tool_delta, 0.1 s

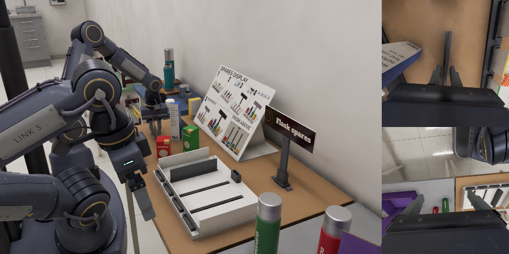R -107 373 505, 19 98 8, -40 0 92, 110. L -172 637 1305, 0 100 0, -98 0 -20, 22. Base. Camera 667, -1 43 90, 100 3 0

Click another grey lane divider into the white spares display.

R500500500 L500500500500500500478
